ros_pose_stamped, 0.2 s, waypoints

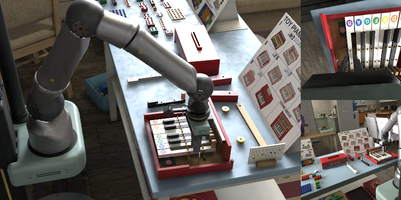R 472 -203 58, 0 0 -100, 6 100 0, 18. Base. Camera 122 -1170 1059, 17 76 -63, 98 -22 -1
pose: {position: {x: 0.4721, y: -0.2027, z: 0.0577}, orientation: {x: 0.028, y: 1.000, z: 0.000, w: 0.001}}
gripper: {position: 0.0179}
base: {forward: 0.0000, left: 0.0000, turn_left: 0.000}

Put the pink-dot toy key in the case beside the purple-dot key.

pose: {position: {x: 0.4716, y: -0.1833, z: 0.0907}, orientation: {x: 0.028, y: 1.000, z: 0.000, w: 0.001}}
base: {forward: 0.0000, left: 0.0001, turn_left: 0.000}
